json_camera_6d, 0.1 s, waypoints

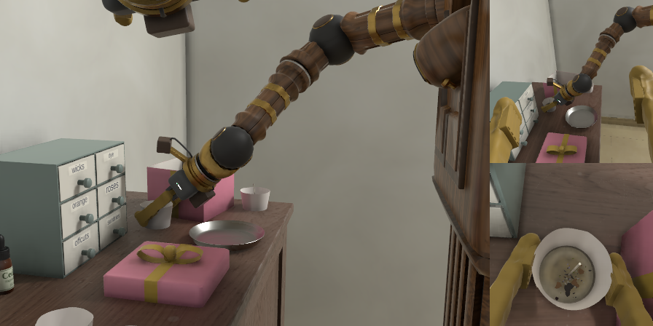R -168 91 986, -70 56 44, 41 -18 89, 57. L -59 -156 489, 3 -14 99, 98 -18 -6, 100. Camera 318, 1 -98 -20
{"right": {"position": [-0.168, 0.091, 0.986], "rotation": [-0.580, -0.807, 0.107, 0.412, -0.178, 0.894], "gripper": 0.057}, "left": {"position": [-0.059, -0.156, 0.489], "rotation": [-0.184, -0.974, -0.133, 0.982, -0.178, -0.057], "gripper": 0.100}}

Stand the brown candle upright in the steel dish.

{"right": {"position": [-0.139, 0.060, 0.962], "rotation": [-0.581, -0.807, 0.105, 0.411, -0.180, 0.894], "gripper": 0.050}, "left": {"position": [-0.058, -0.156, 0.488], "rotation": [-0.184, -0.974, -0.132, 0.982, -0.178, -0.055], "gripper": 0.100}}
